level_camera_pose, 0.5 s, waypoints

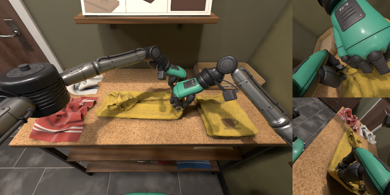R 134 391 300, 0 100 -1, -100 0 8, 0, tips 15 39 125, 22 48 125, 5 50 126, -13 47 121, -28 49 109. L 145 391 411, 14 99 3, -98 14 -14, 0, tips 16 -36 124, 22 -51 126, 3 -45 125, -13 -47 122, -28 -49 110. Base. Head 0 38. Camera 1255, 0 74 67, 100 0 0
R533598325500600499400500508000t500500500i500500500m500500500r500500500l500500500 L536598353514599503402514486000t500500500i500500500m500500500r500500500l500500500 B500500500 E500500

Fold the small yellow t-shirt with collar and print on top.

R519589327508600498401508507001t505535482i496481490m499490495 L522589354526596506406527481000t503469485i497521490m503507495l501499500
